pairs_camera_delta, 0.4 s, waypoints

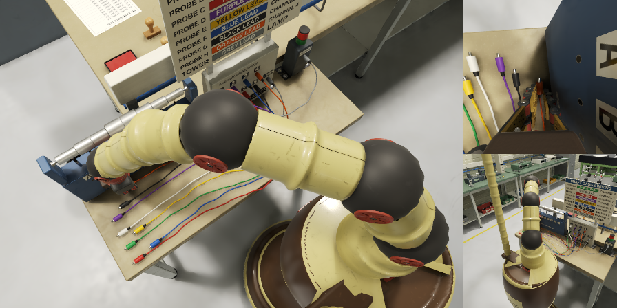R -325 97 1002, -13 27 95, -50 -85 18, 12. Camera 986, 2 -40 -92

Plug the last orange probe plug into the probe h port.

position x=+55 y=-30 z=-81 rotation rx=-3.1 ry=+10.9 rz=+22.6 grip=-12
